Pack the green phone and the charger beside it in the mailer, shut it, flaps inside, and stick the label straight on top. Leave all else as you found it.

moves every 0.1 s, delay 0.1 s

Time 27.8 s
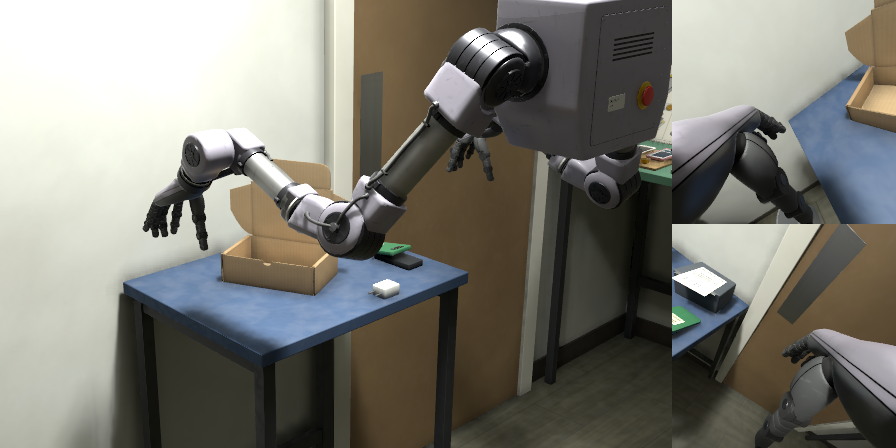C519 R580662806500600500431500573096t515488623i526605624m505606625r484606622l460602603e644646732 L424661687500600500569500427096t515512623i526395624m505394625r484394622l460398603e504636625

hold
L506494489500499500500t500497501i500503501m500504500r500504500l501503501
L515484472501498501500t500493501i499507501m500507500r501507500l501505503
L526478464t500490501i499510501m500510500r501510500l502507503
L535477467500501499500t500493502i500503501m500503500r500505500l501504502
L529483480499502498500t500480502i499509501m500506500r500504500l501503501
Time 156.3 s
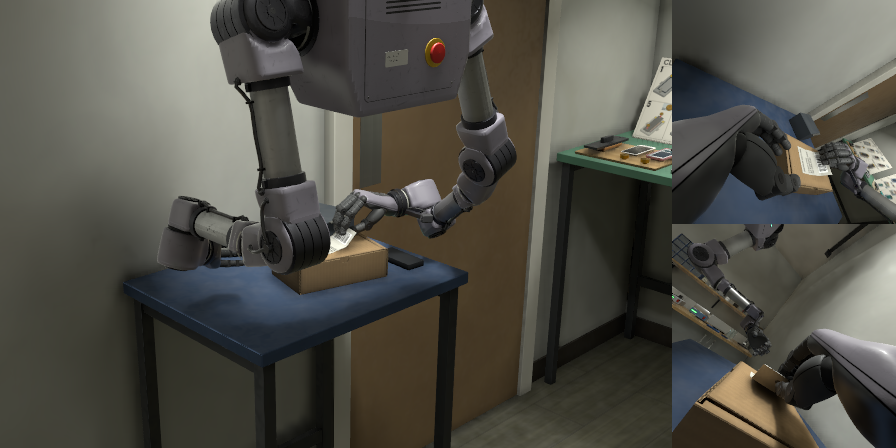C519 R503680744433564462444423469000t515543623i521554624m505555624r489554621l471553609e574628713 L457668700588517545548474416036t515479625i523428626m505428625r487428622l467428610e481632601

hold
hold
hold
R498498499501500497500t501505499i500496499m500497499
R495496498503500495500t500501500i500499500m500499500
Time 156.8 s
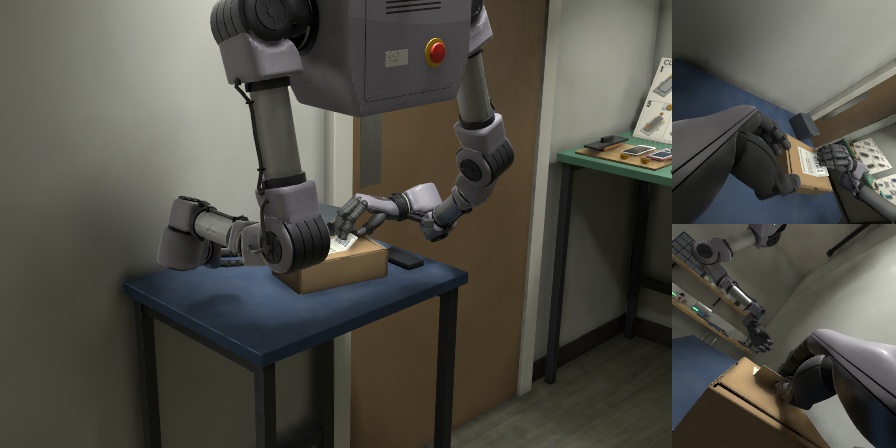C519 R504682745433565463444424468000t515543623i521554624m505555624r489554621l471553609e573628714 L457668700588517545548474416036t515479625i523428626m505428625r487428622l467428610e481632601

R494495497505500492500t500499500i500501500m500501500r500501500l500501500
R494496496506500490500r500501500
R494496496506500488500t500499500i500501500m500502500r500501500l500502500
R494497496507500488500t500498500i500502500m500502500r500502500l500502500
R494498496507500488500t500493500i500505500m500505500r500505500l499505500
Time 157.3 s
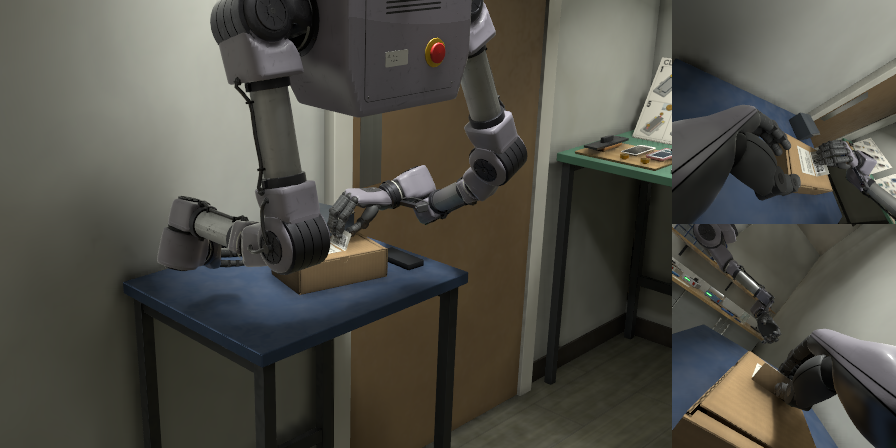C519 R501680743445577469433437462000t515542623i521556625m505556625r488555621l471554609e579627710 L457668700588517545548474416036t515479625i523428626m505428625r487428622l467428610e481632601

R494498496507501488500t500485501i501509500m500509500r499509500l498508500
R494499496507501489500t500479501i501512500m500511500r499512501l498511500
R494500496506500489500t501474501i501513501m500512501r499513501l497515500
R493502495506499488500t501472501i501512501m500512501r499511500
R492502495506500488500t501474499i501512501m500512501r499511500l497512500
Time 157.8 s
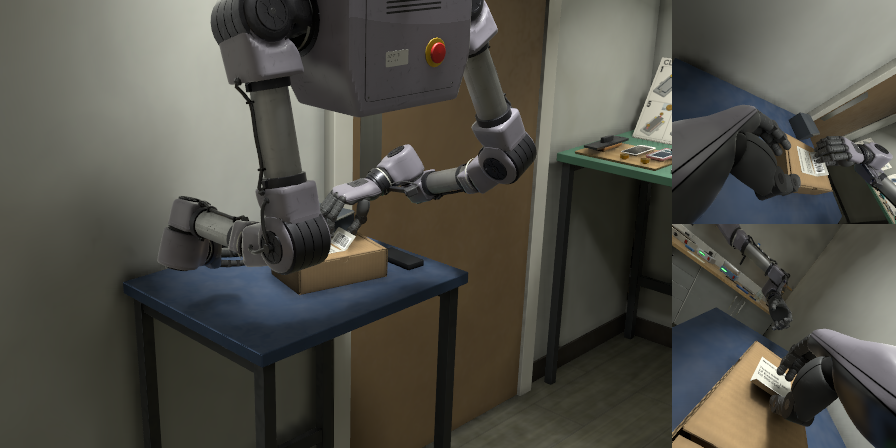C519 R499680742466592481420461455035t515520623i523571625m505570625r487570622l467569609e583626709 L457668700588517545548474416036t515479625i523428626m505428625r487428622l467428610e481632601

R493501496507500488500t501478498i501511500m500512500r499511500l497512500
R494502496507500488500t501478497i501511500m500511500r499512500l497513500
R494503496506500488500t501482497i501510499m500510499r499511500l498510500
R494503497506500489500i501506500m500506500
R494502497506500489500t500496500l500502500
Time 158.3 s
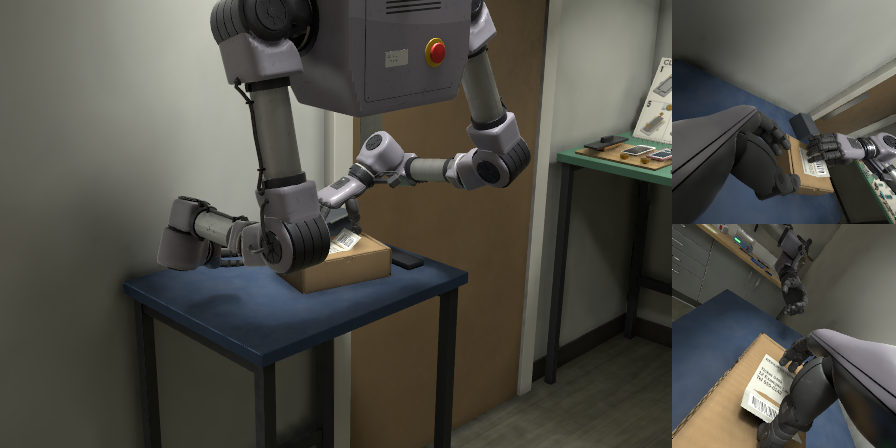C519 R496681740488599493414486452082t516491621i524588625m505588625r486588622l463588609e580627708 L457668700588517545548474416036t515479625i523428626m505428625r487428622l467428610e481632601

R494502497507500488500t499501501l500501500
R494503497507500488500t498504501
R494504497506500489500t498507502
R497503498504500493500t499511503i500499500m500499500r500499500l500499500
Rt500526503i499492500m500496500r500495500l501496500
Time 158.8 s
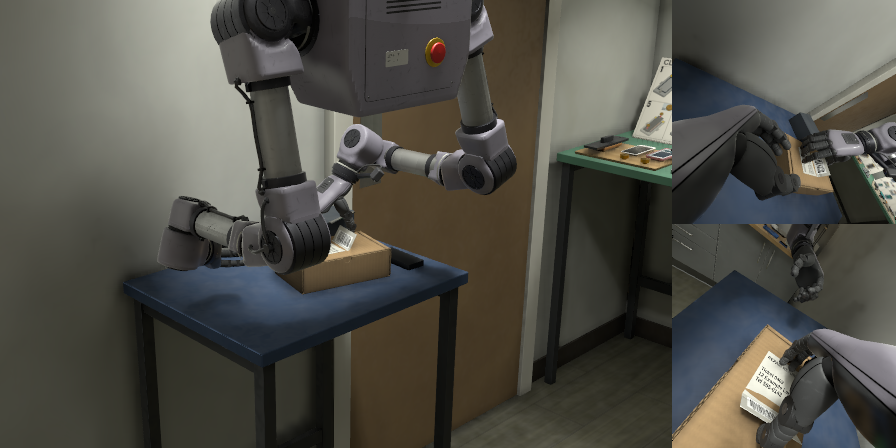C519 R494682739506600504413507452081t516492621i524588626m505588625r485589622l463589609e573630705 L457668700588517545548474416036t515479625i523428626m505428625r487428622l467428610e481632601

Rt501539500i499485499m500492499l501495500
Rt501538499i499484499m500492499
Rt497502502i499493500m500496500l500499500
Rt495472500
Rt495464498i500504501m500503501
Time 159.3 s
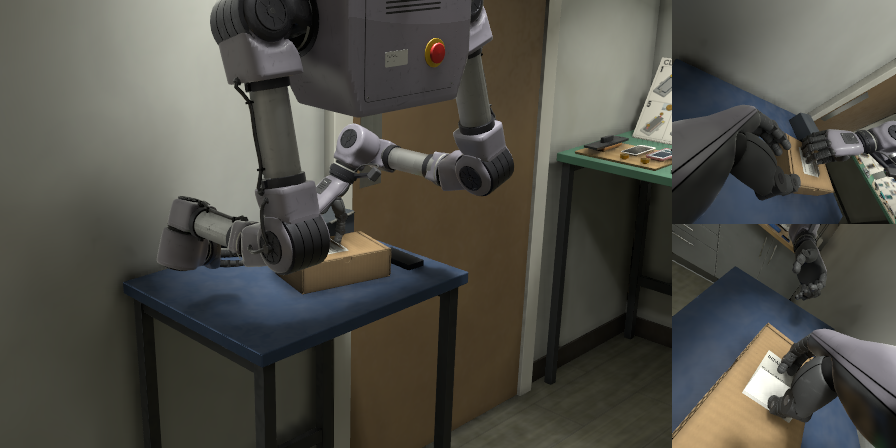C519 R493682739509599505413511452038t516522625i523571625m505579624r486585622l464584609e572631705 L457668700588517545548474416036t515479625i523428626m505428625r487428622l467428610e481632601

Rt495466495i500503500m500502500
Rt496472493
Rt497476490
Rt498480490
Rt498486492
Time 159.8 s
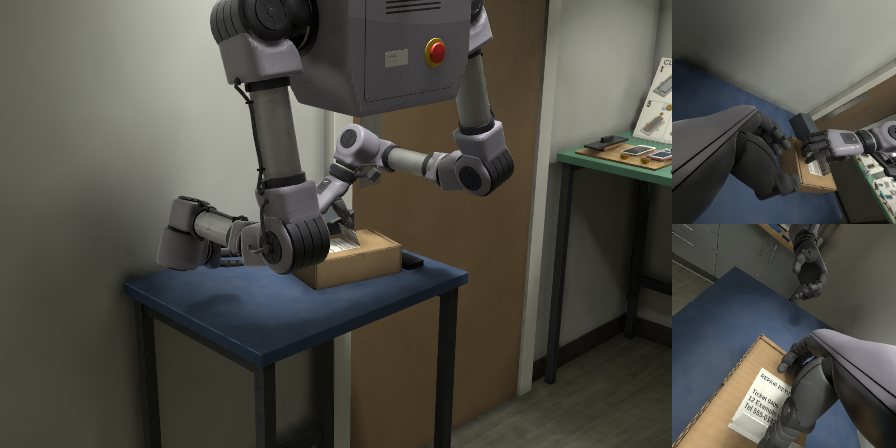C519 R493682739509599506413511452084t510477618i523572624m505580624r486585622l464584609e572631704 L457668700588517545548474416036t515479625i523428626m505428625r487428622l467428610e481632601

hold
Rt500505504
Rt501511507
Rt501511506
Rt501505502
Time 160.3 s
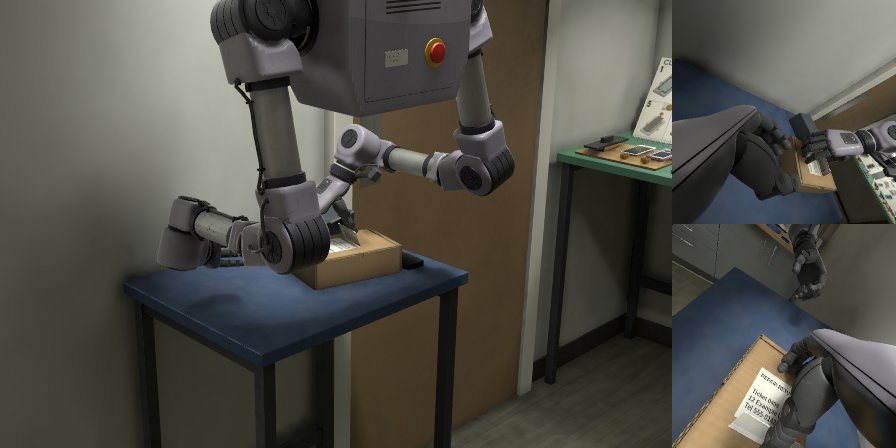C519 R494682739509599505413510452084t510478619i523573624m505580624r486585622l464584609e572631705 L457668700588517545548474416036t515479625i523428626m505428625r487428622l467428610e481632601

hold
hold
hold
hold
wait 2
R502498501497499504500
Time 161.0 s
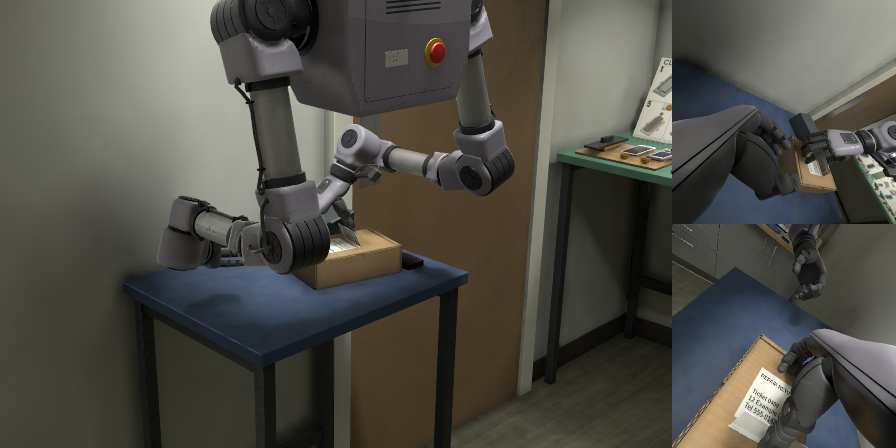C519 R494682739509599505413510452079t510482620i523573624m505580624r486585622l464584609e572631705 L457668700588517545548474416036t515479625i523428626m505428625r487428622l467428610e481632601

R503494501494500509500
R502494501496500507500
Rt500501500
R499500500
hold
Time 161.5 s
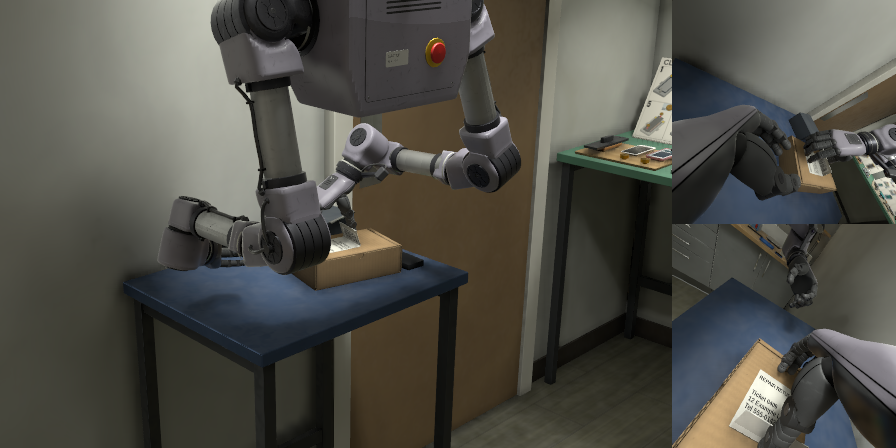C519 R494680739500600500413500451079t510483620i523574625m505581624r486585622l464584609e575629706 L457668700588517545548474416036t515479625i523428626m505428625r487428622l467428610e481632601

Rt500501500
Rt500501501i499493501m500492501r501493500
Rm500492503r501489501
Rt500500501i499485496m500485496r501485498
Ri499485495m500485495r501485497
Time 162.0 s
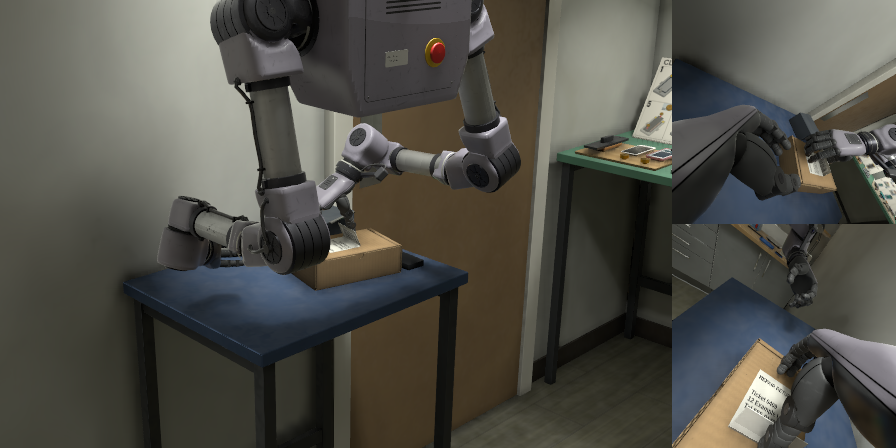C519 R494680739500600500413500451075t511484621i523570625m505577625r486581622l464584609e575629706 L457668700588517545548474416036t515479625i523428626m505428625r487428622l467428610e481632601

Rt500499500i499485495m500485494r501485496
Ri499486493m500486493r501486495
Ri499486493m500487492r501486494
Ri499488492m500487491r501487493
Ri499491493m500489491r501487492
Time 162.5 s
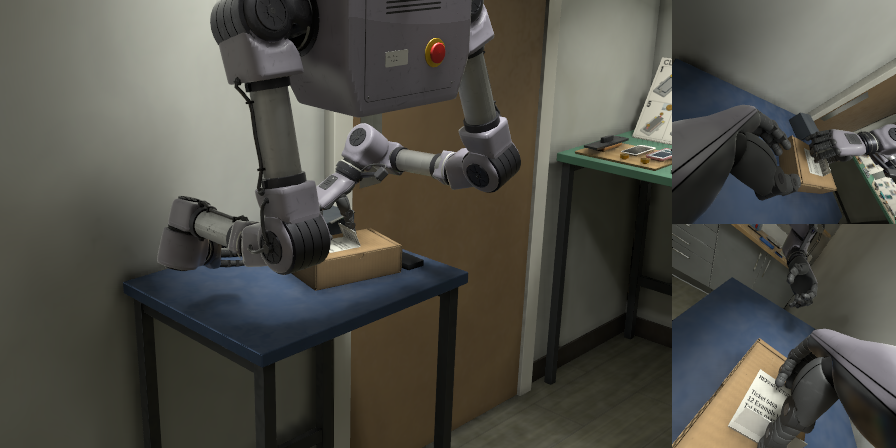C519 R494680739500600500413500451050t510483621i520545616m505552616r488555616l464584609e575629706 L457668700588517545548474416036t515479625i523428626m505428625r487428622l467428610e481632601

Rm500490492r501488491
Ri500497496m500493495r501489491
hold
hold
hold
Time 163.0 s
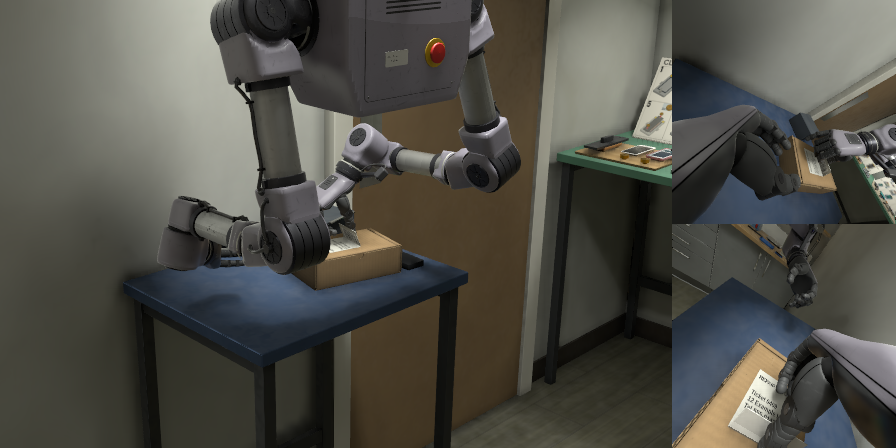C519 R494680739500600500413500451039t510483621i520536608m505538605r490537603l464584609e575629706 L457668700588517545548474416036t515479625i523428626m505428625r487428622l467428610e481632601

hold
hold
Ri500504505m500508508r499508508
hold
Ri500504505m500507507r499508507
Ri500503504m500504505r500505505
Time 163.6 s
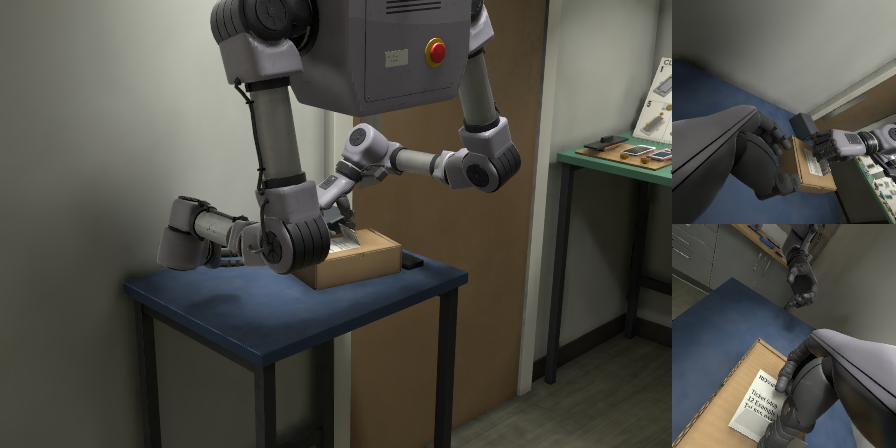C519 R494680739500600500413500451043t510483621i520539612m505544612r489543609l464584609e575629706 L457668700588517545548474416036t515479625i523428626m505428625r487428622l467428610e481632601

Ri500503504m500503505r500503504
Ri500503504m500502504r500503504
Ri500504504m500503504r500503504
Ri500504503m500503504r500503504
Ri500504503m500503504r500503504
Ri500504503m500503503r500503503
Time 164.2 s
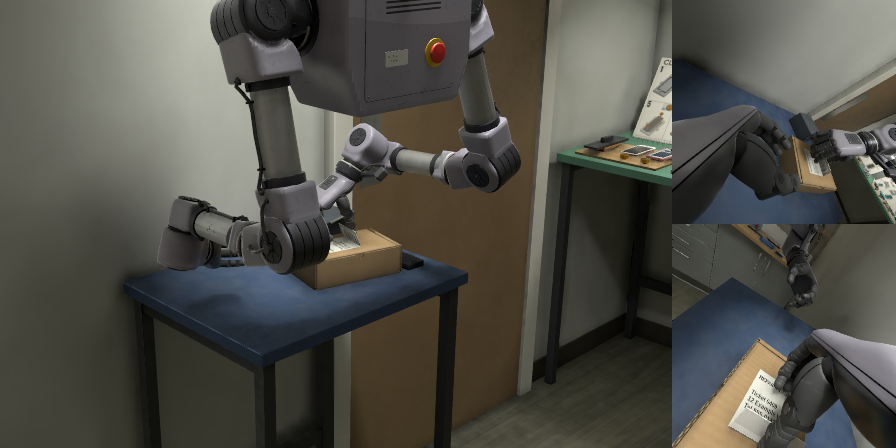C519 R494680739500600500413500451050t510483621i520546619m505550621r489550617l464584609e575629706 L457668700588517545548474416036t515479625i523428626m505428625r487428622l467428610e481632601

Ri500503503
Ri500504502m500501501
R500501500i500503502
R499504500503500495500
R498507499506500489500
R498507499507500488500
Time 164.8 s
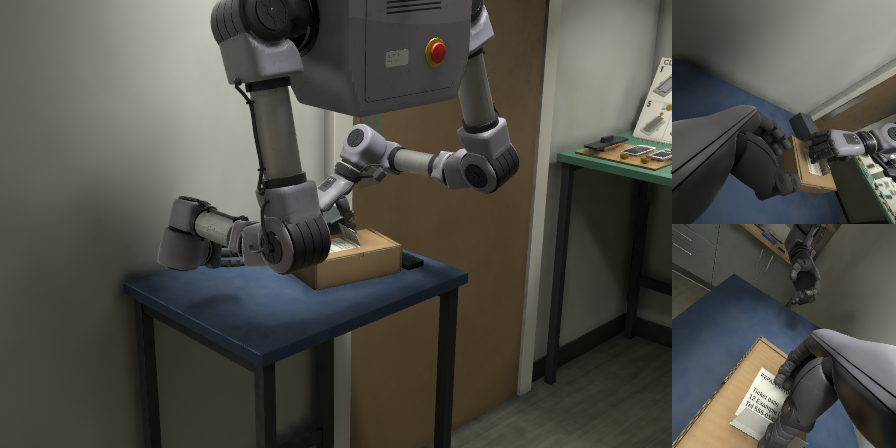C519 R494682740505600503413506451054t510483621i521552624m505553623r489552620l464584609e574630706 L457668700588517545548474416036t515479625i523428626m505428625r487428622l467428610e481632601

R499507500507500489500
R501507500506500489500
R501508500505500490500i500503501
Ri501507503m500500501
Ri501511504m500502502
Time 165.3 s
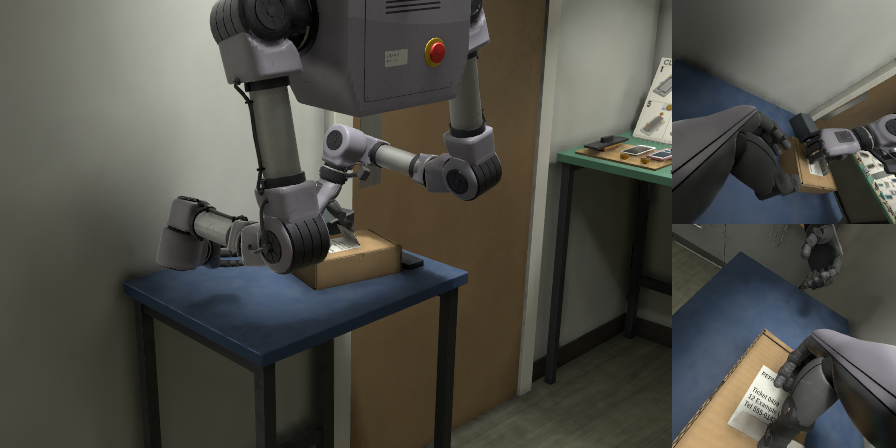C519 R493683739523596513416527453051t510483621i521548622m505551622r489552620l464584609e566632702 L457668700588517545548474416036t515479625i523428626m505428625r487428622l467428610e481632601

Ri501513505m500504504
Ri501516505m500505504
R504507501t500503501m500506504
Rt499493497i501516505m500507504
Rt499488494i501516505m500508504
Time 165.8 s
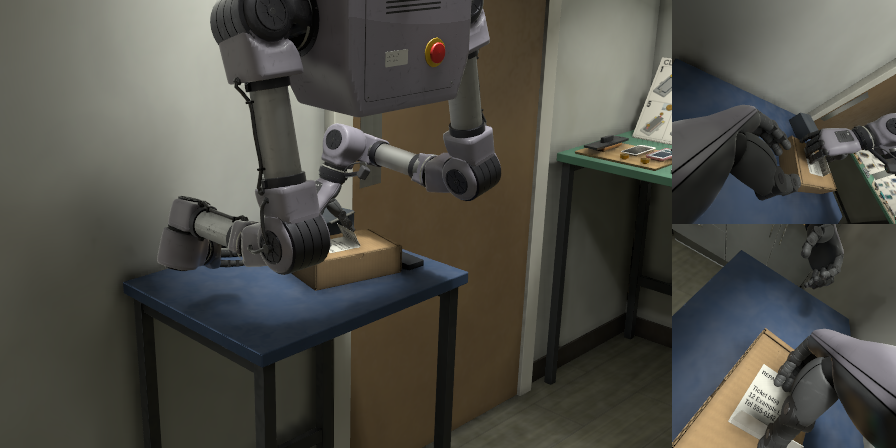C519 R494683740524596513416527453052t511484621i521550623m505551624r489552620l464584609e565632702 L457668700588517545548474416036t515479625i523428626m505428625r487428622l467428610e481632601

Rm500509503
hold
Ri501516504m500509502
Rm500507502
Rm500505502
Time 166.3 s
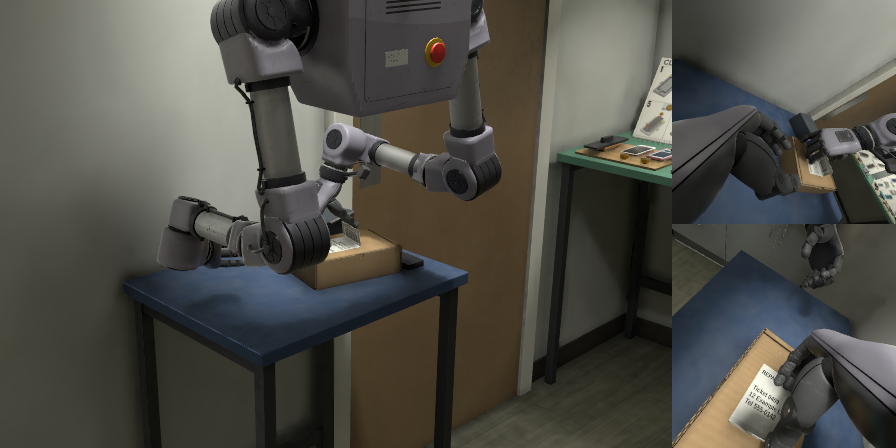C519 R494683740524596513416527453066t509472615i521551623m505554623r489552620l464584609e565632702 L457668700588517545548474416036t515479625i523428626m505428625r487428622l467428610e481632601

Ri501513504m500503503
Ri501511504m500501503
Ri501510504m500499502
Ri501509504m500498502
hold
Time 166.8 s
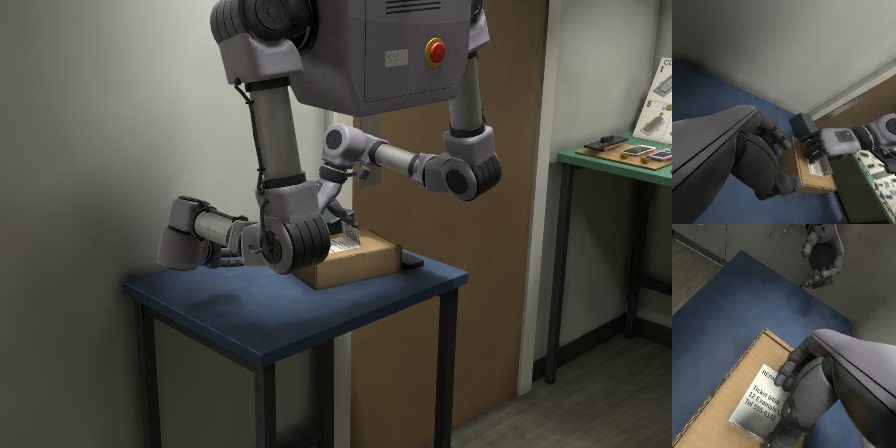C519 R494683740524596513416527453064t509472615i521550623m505551624r489552620l464584609e565633702 L457668700588517545548474416036t515479625i523428626m505428625r487428622l467428610e481632601

Ri501511504m500502502
Ri501514505m500505502
Ri501516505m500508501
Rm500508500
Ri501515504m500508500
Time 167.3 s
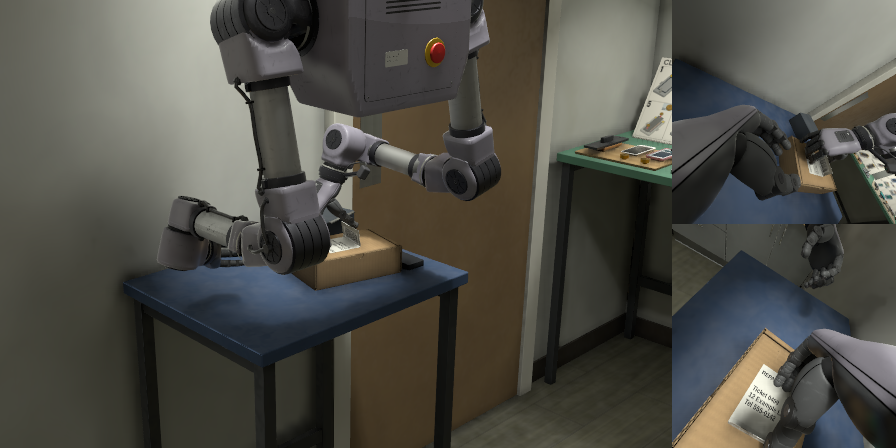C519 R494683740524596513416527453064t509472615i521550623m505552624r489552620l464584609e565633702 L457668700588517545548474416036t515479625i523428626m505428625r487428622l467428610e481632601

Ri501514504m500506500
Rm500502501
R503507500i501516504m500498502
R504505501500500501500i501516505m500492500
R506503502498500503500m500492500
R509503503497500505500i501514504m500493500
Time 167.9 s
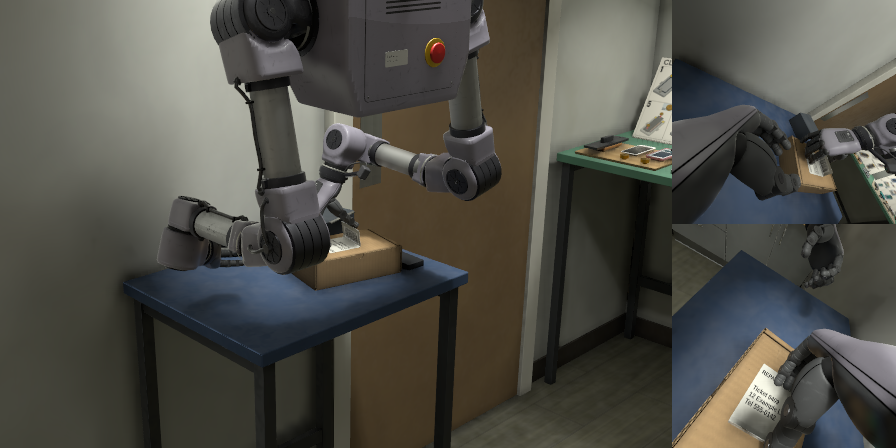C519 R494683740523596513416527453065t509472615i521551623m505553623r489552620l464584609e566632702 L457668700588517545548474416036t515479625i523428626m505428625r487428622l467428610e481632601

R511505504496500507500m500501501
R514506505496500508500i501509502m500504500
R516507507495500508500i500503501
R518508507496500507500i499493499
R518509507496500506500i499489498
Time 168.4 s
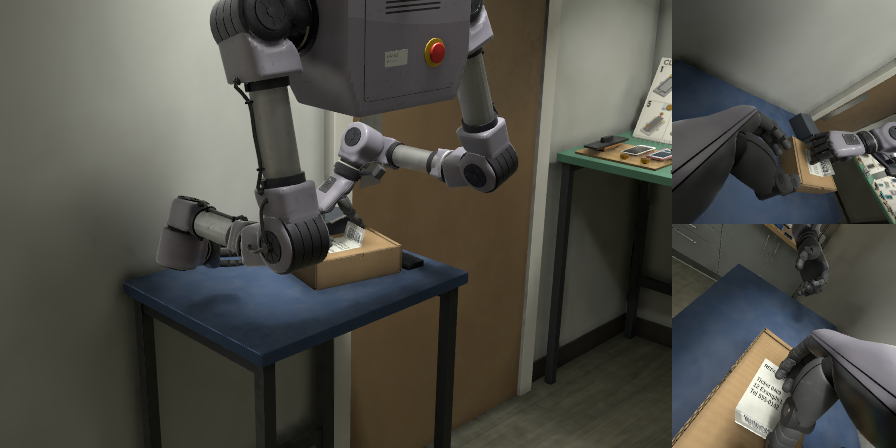C519 R497682742509599505413511451071t509472615i522564627m505551623r489552620l464584609e575629707 L457667700588517545548474416036t515479625i523428626m505428625r487428622l467428610e481632601

R514508505498500503500
hold
Ri500497499
Ri500496499
Ri500496499
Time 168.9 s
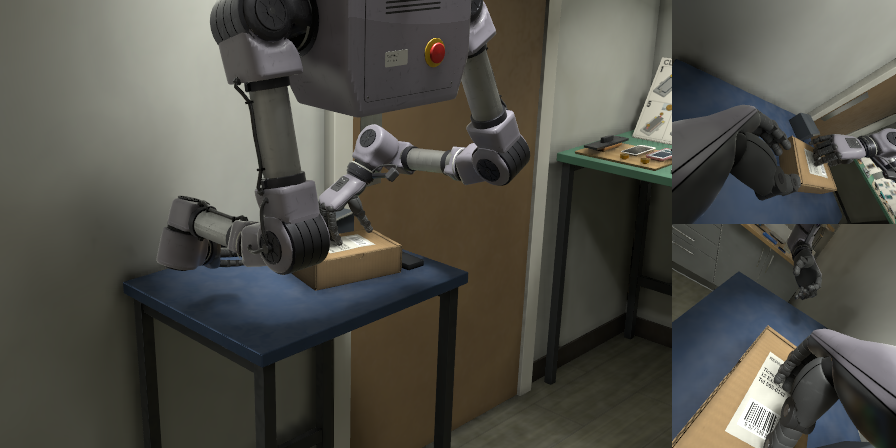C519 R501682744503600501413503451066t509472615i521555625m505552623r489552620l464584609e581627710 L457668700588517545548474416036t515479625i523428626m505428625r487428622l467428610e481632601

Ri500495499
hold
Ri500495499
Ri500495499
Ri500495499
Ri500495498
Ri500495498
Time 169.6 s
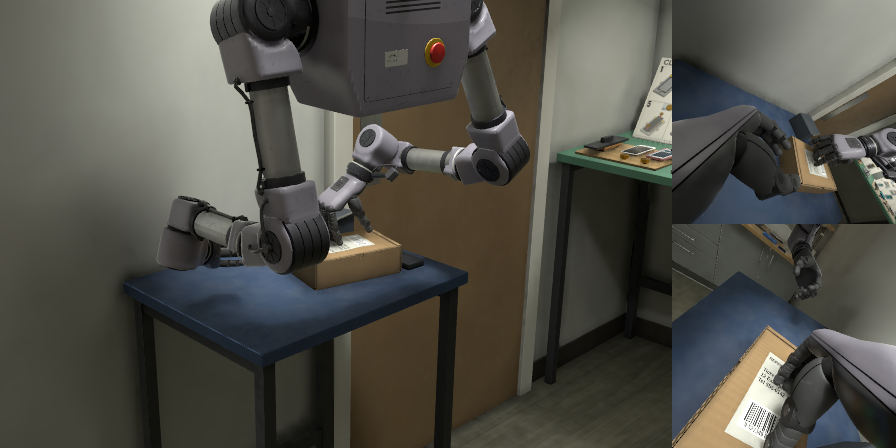C519 R501682744503600501413503451065t509472615i521553626m505552623r489552620l464584609e581627710 L457668700588517545548474416036t515479625i523428626m505428625r487428622l467428610e481632601

Ri500495498
Ri500496499
L502500500
hold
hold
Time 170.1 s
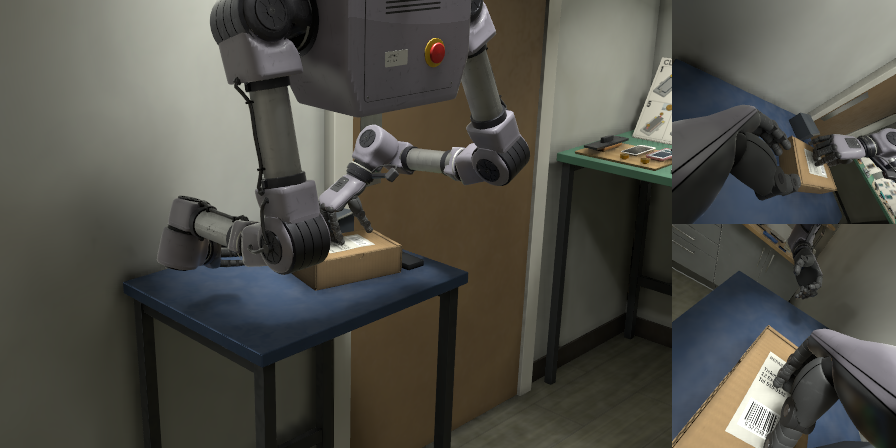C519 R501683744503600502413504451063t509472615i521549625m505552623r489552620l464584609e581627710 L457667700588517545548474416036t515479625i523428626m505428625r487428622l467428610e481632601

hold
R508503503
R513502506
R517502509i500499500
R518501509
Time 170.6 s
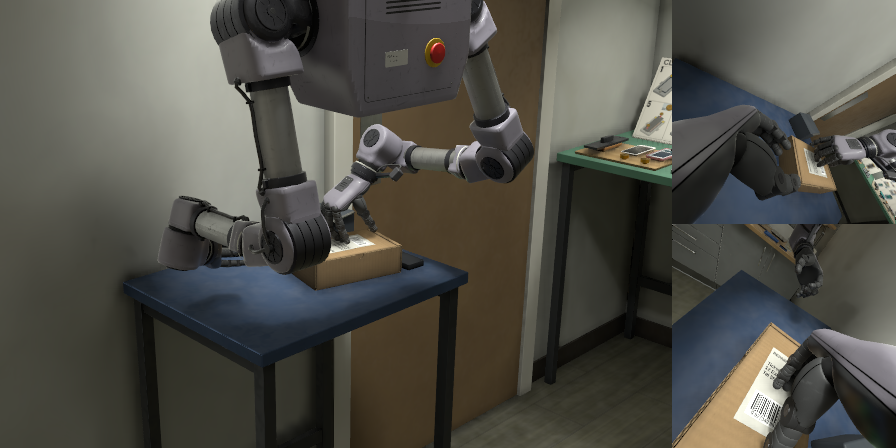C519 R505683745504600502413504451062t509472615i520546624m505552623r489552620l464584609e582626711 L457668700588517545548474416036t515479625i523428626m505428625r487428622l467428610e482632601

R518501510
R518501510
R518501510
R517501509
R511501506
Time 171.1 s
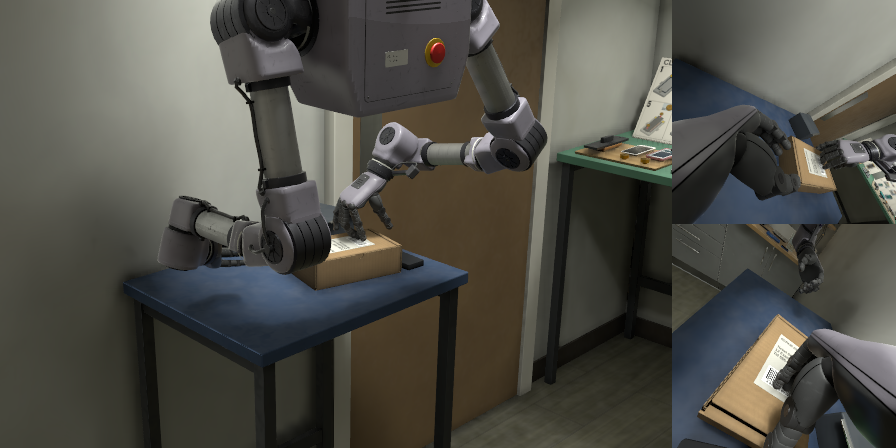C519 R514683750504600502413504451062t509472615i520546624m505552623r489552620l464584609e590621715 L457667700588517545548474416036t515479625i523428626m505428625r487428622l467428610e482632601

hold
hold
hold
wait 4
L499500500
hold
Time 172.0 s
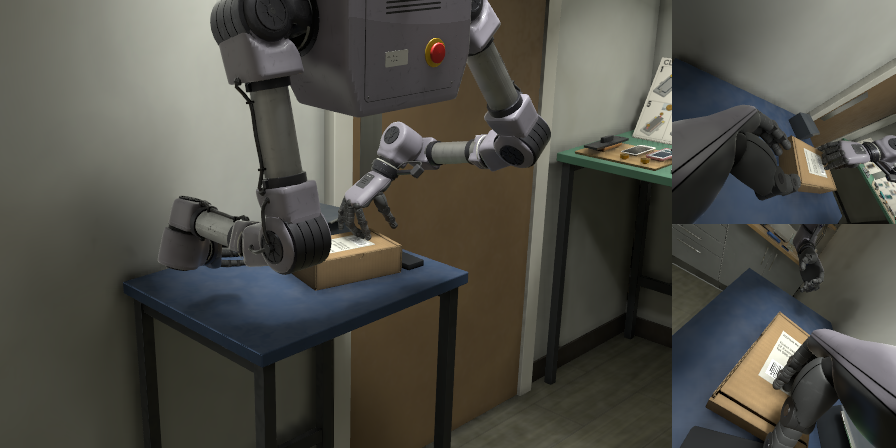C519 R515683752504600502413504451062t509472615i520546624m505552623r489552620l464584609e592619716 L457668700588517545548474416036t515479625i523428626m505428625r487428622l467428610e482632601

hold
hold
R501488500500500501500t504532510i503532502m500531502r497531502l500499500 L498496490t500502500i500497500m500497501r500497500l499497500
R502475499499500502500t506536509i505552496l500502500 L496491479t500506500i501493500m500493501r499494500l499493500
R507474498497500505500t505526506i504540499m500531501r498526501l499505500 L496489474t500509500i501491500m500490500r499491500l498491500
R512481497495500509500t502505501i502522499m500519500r498517500l498508499 L496489475
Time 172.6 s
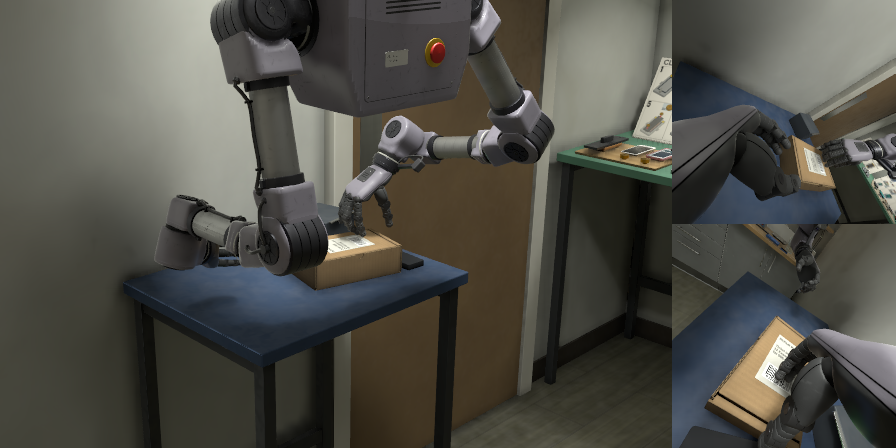C519 R516678751502600502413503451063t513495624i523572626m505574626r487575622l464584609e595617718 L456666696588517545548474416041t515481625i523425626m505425626r487425622l466424610e480631596

R516485497493500512500t501493500i501507502m500515500r499515500l498508498 L497488476
R518488497492500514500l499506498 L497489477m500499500
R519491497492500515500 L498494486i500499500
R519491497492500515500t500499500
R520490498491500515500
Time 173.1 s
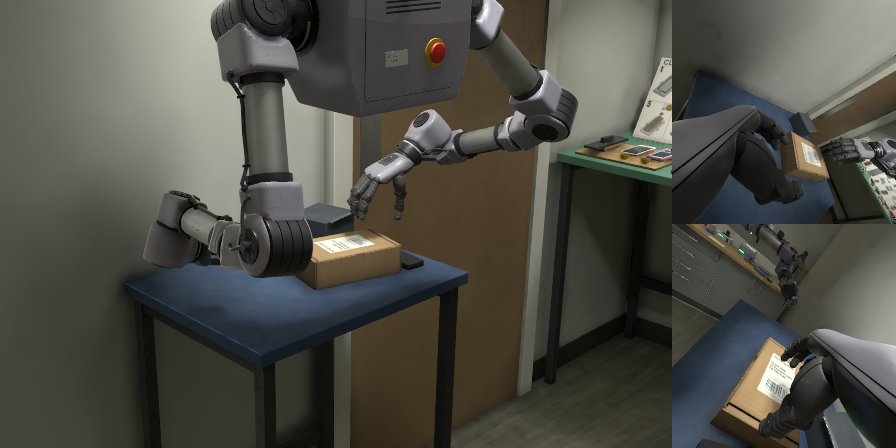C519 R523669749481598489415478452084t515497625i525596626m505597625r485596622l462595607e607606719 L454660684588517545548474416055t515488625i524419626m505418625r486418622l465418610e475626581

R519491497491500515500
R519492496491500515500 L500500500
R518492497492500514500
R511495499495500509500
R504499499
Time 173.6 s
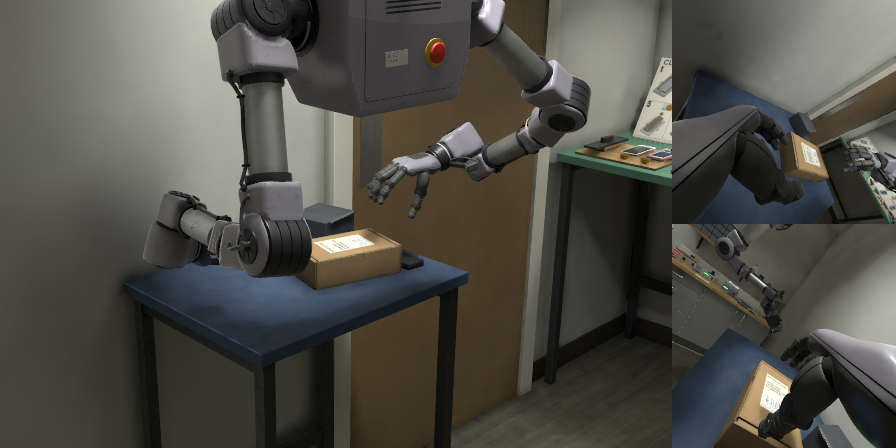C519 R532664747456586475425449458085t515497625i525596626m505597625r485596622l462594607e612601717 L454660684588517545548474416055t515488625i524418626m505418625r486418622l465418610e475626581

R500500499500500501500
hold
hold
hold
hold
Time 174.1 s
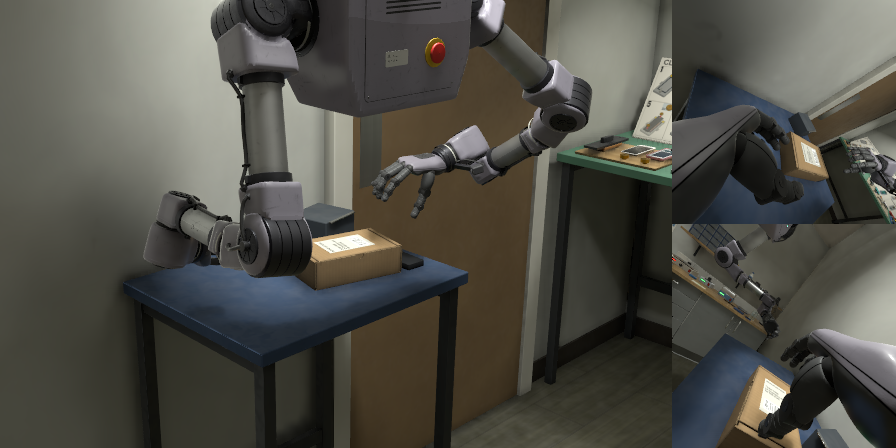C519 R533663747453584474427446459085t515497625i525596626m505597625r485596622l462594607e612601716 L454660684588517545548474416055t515488625i524418626m505418625r486418622l465418610e475626581

hold
hold
hold
hold
hold
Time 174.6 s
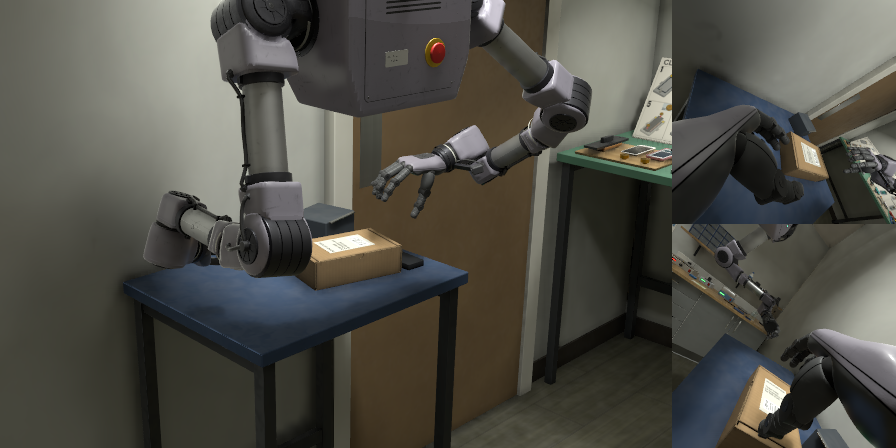C519 R533663747453584474427446459085t515497625i525596626m505597625r485596622l462594607e612601716 L454660684588517545548474416055t515488625i524418626m505418625r486418622l465418610e475626581

hold
hold
hold
hold
hold
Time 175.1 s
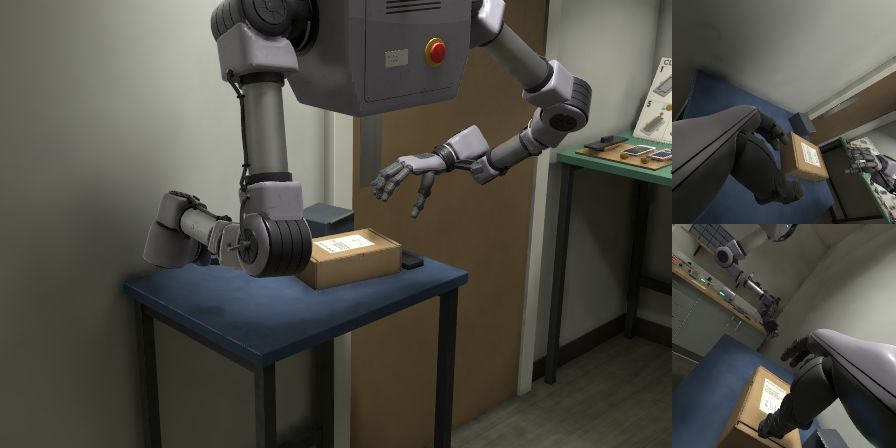C519 R533663747453584474427446459085t515497625i525596626m505597625r485596622l462594607e612601716 L454660684588517545548474416055t515488625i524418626m505418625r486418622l465418610e475626581

done
